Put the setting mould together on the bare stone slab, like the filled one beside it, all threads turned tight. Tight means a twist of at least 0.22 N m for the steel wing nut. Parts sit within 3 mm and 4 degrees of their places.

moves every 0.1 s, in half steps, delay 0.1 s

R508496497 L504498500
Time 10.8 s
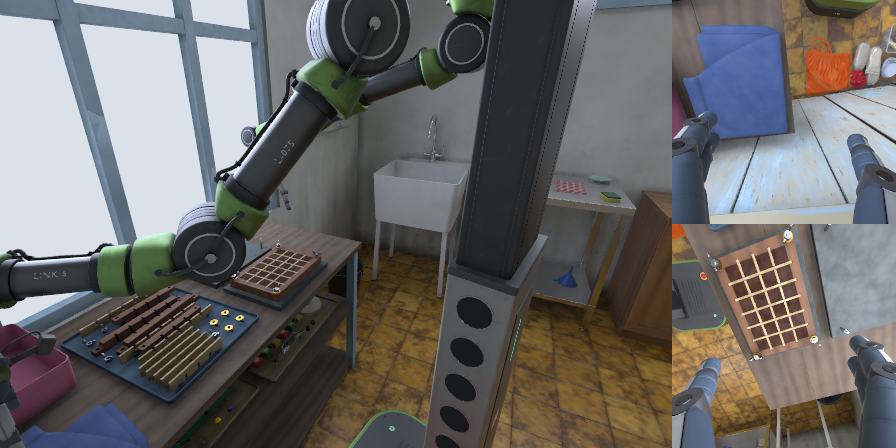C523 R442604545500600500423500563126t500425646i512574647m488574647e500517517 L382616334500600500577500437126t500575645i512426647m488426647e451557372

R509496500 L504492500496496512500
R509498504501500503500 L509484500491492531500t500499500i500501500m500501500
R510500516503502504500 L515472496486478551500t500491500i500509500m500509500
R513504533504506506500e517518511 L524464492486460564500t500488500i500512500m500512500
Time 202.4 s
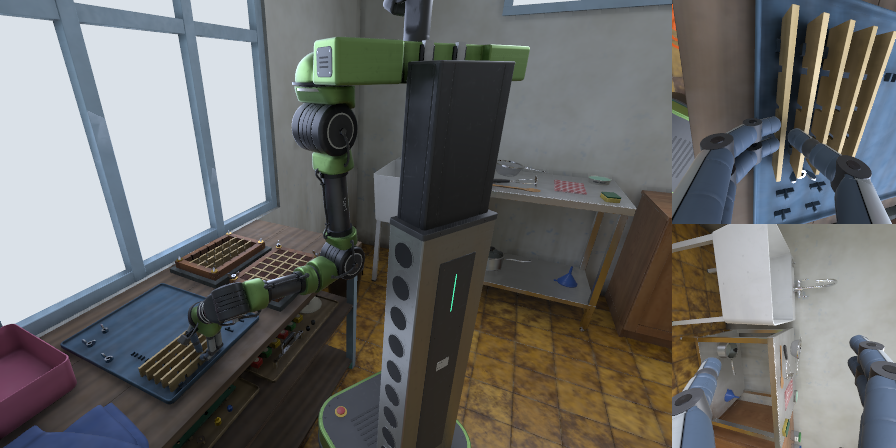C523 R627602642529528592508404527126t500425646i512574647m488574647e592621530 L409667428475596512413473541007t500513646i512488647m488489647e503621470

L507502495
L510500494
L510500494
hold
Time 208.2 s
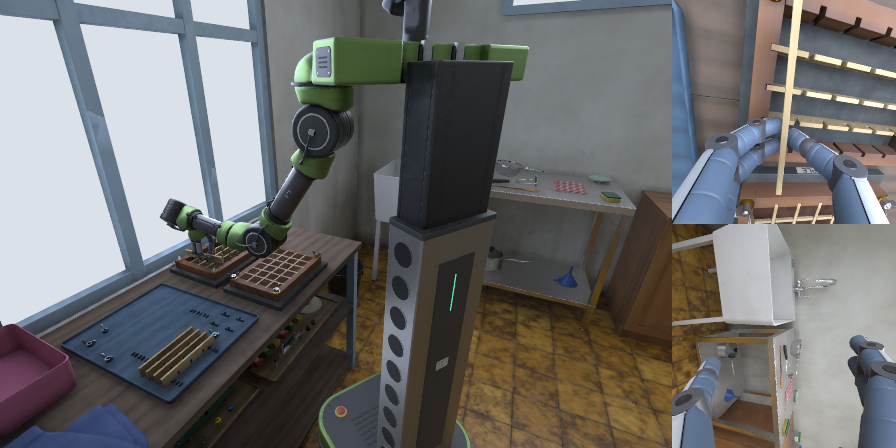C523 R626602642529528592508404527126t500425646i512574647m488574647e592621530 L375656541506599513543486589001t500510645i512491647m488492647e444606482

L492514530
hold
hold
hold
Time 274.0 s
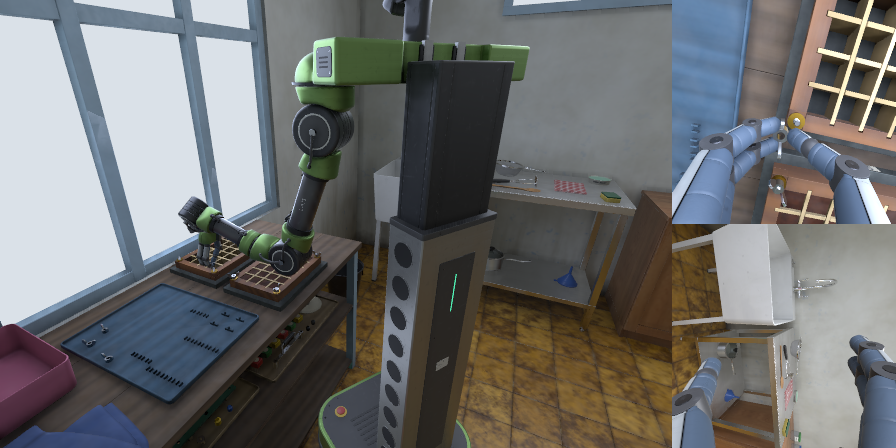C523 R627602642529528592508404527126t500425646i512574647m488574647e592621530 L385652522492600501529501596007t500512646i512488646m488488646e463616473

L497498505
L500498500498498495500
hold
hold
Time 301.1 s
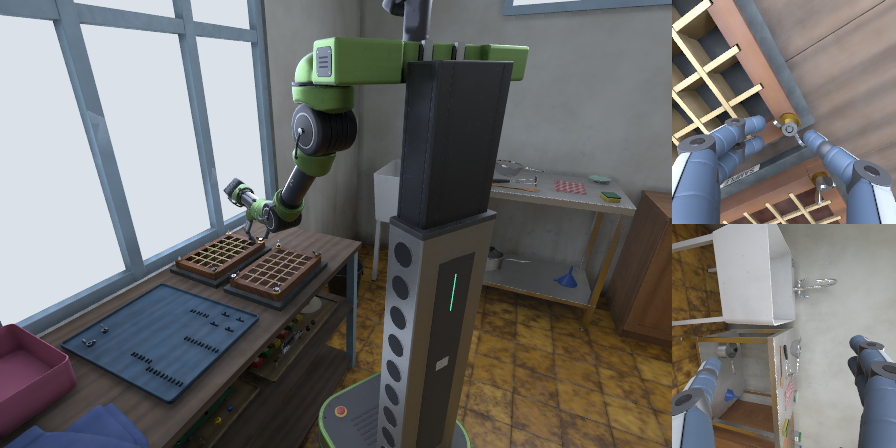C523 R627602642529528592508404527126t500425646i512574647m488574647e592621530 L416658580500600501588500547040t500530646i512473646m488473646e456603505

L445500471
L442500505t500498499
L450500533t500496499
L476498553t500495499
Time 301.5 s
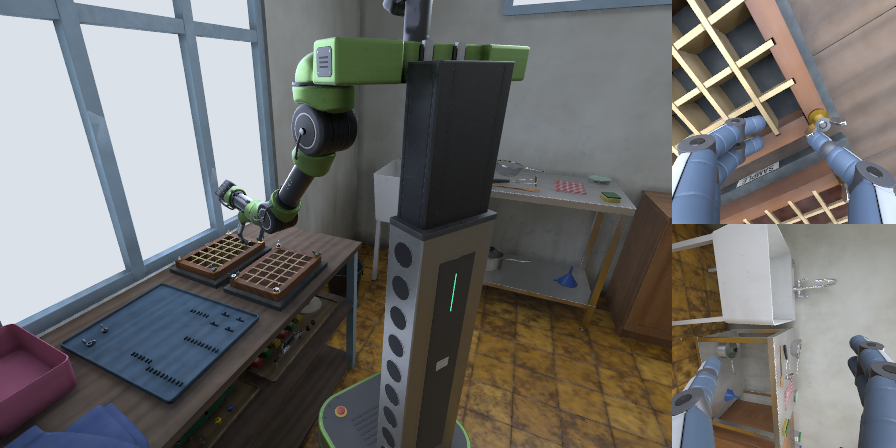C523 R627602642528528592508404526126t500425646i512574647m488574647e592621530 L408658578501600500589499546040t500530646i512473646m488473646e450599506

L503498566t500497500
L535498551t500498500
L558498526
L563500491
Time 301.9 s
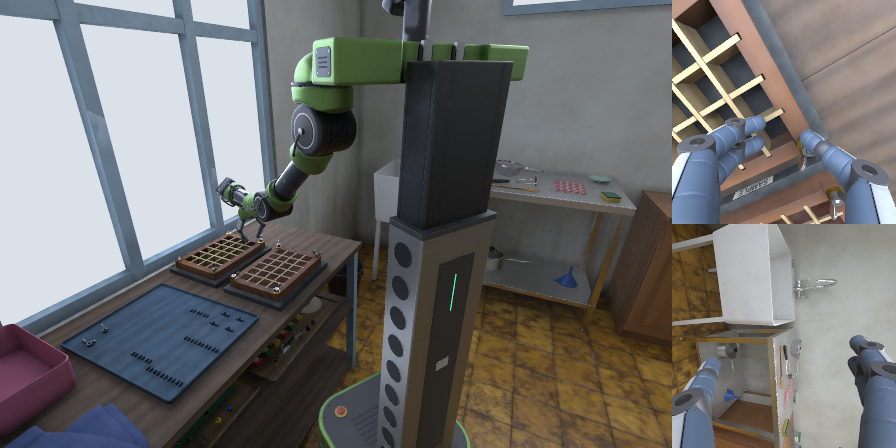C523 R626602643529528592508404527126t500425646i512574647m488574647e592621530 L410658587500600500588500547035t500525645i512473646m488473646e450595512

L553500461t500503500
L523500440t500503501
L492498436t500503501
L461498452
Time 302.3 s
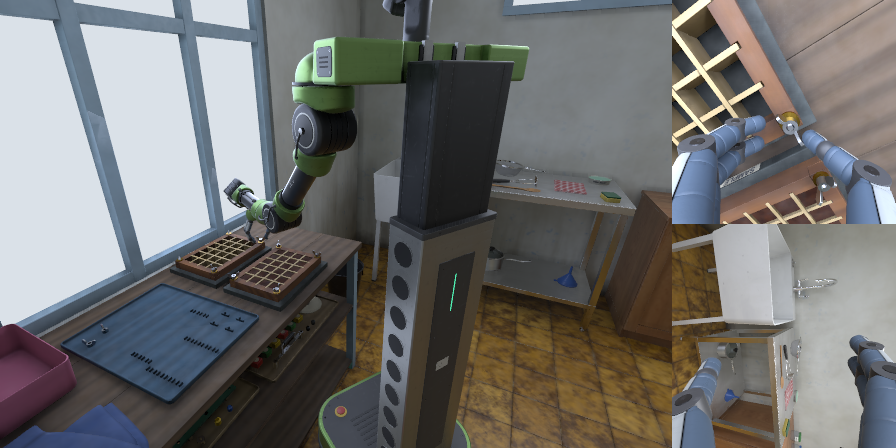C523 R627602642529528592509404527126t500425646i512574647m488574647e592621530 L416658579500600501588500547039t500529646i512473646m488473646e456603504

L442500478
L441500511
L452500539
L482498556t500497499
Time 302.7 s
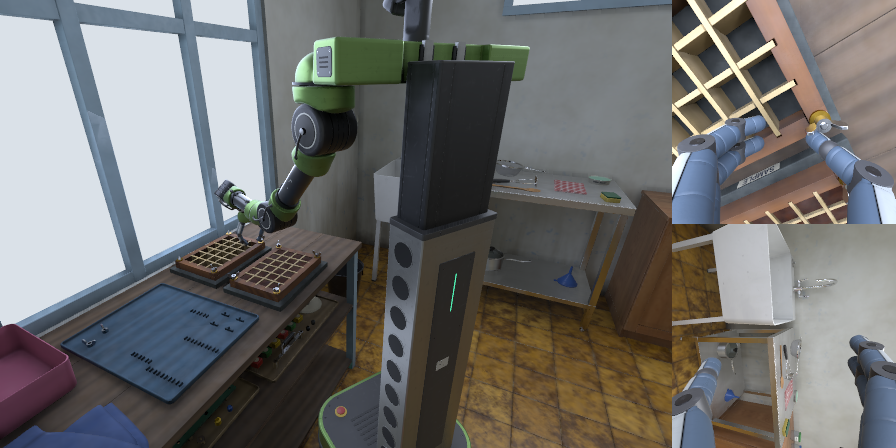C523 R627602642529528592508404526126t500425646i512574647m488574647e592621530 L407658578501600500589499546040t500530646i512473646m488473646e450598507

L510498561t500498499
L541498544t500499499
L561498521t500501500
L563500486
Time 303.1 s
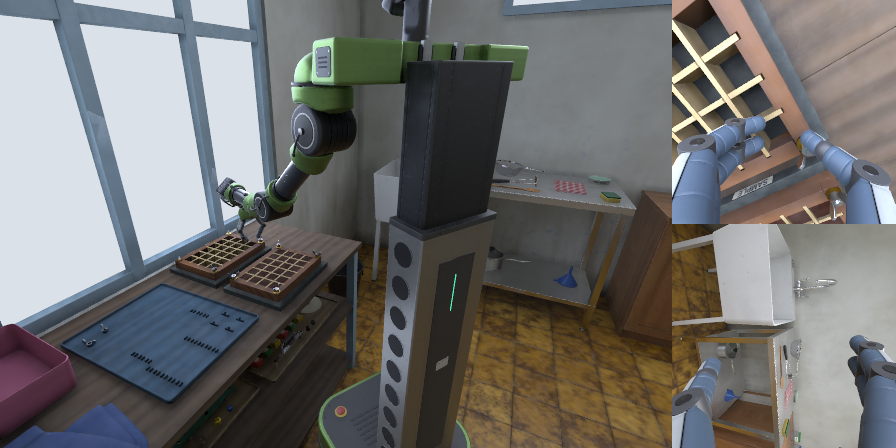C523 R626602643529528592508404527126t500425646i512574647m488574647e592621530 L410658586500600500588500547035t500525644i512473646m488473646e450595511

L549498459t500503501
L520500441t500503501
L488500438t500503501
L459500457
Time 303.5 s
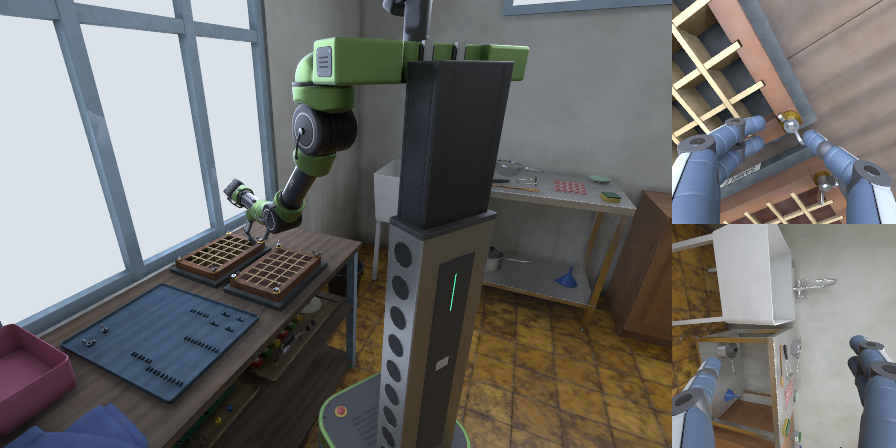C523 R627602642529528592509404527126t500425646i512574647m488574647e592621530 L415658579500600501588500547040t500530646i512473646m488473646e456603504

L440500482
L442500514
L454500540t500497499
L476500548t500496499
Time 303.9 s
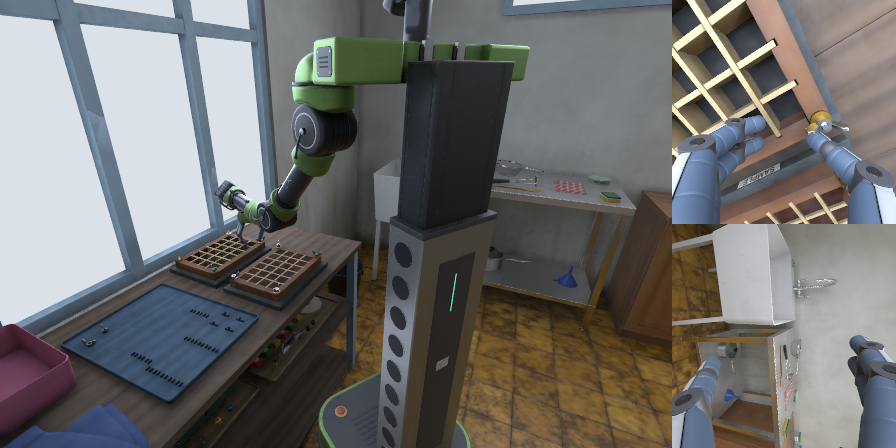C523 R627602642528528592508404526126t500425646i512574647m488574647e592621530 L407658578501600500589499546040t500530646i512473646m488473646e450598507

L498502546t500497499
L512502530t500498500
L518500518
Lt500502501
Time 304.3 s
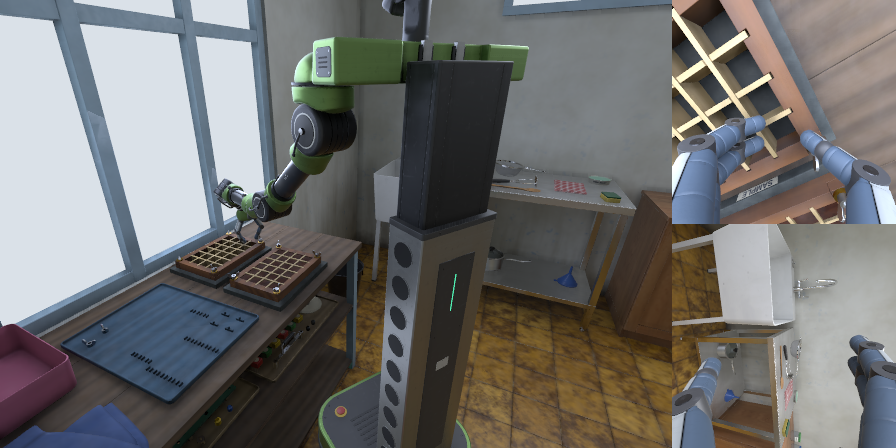C523 R626602642529528592508404527126t500425646i512574647m488574647e592621530 L406659584500600500588499547034t500524645i512473646m488473646e448594511

Lt500504501
Lt500506501
Lt500507501
Lt500508502
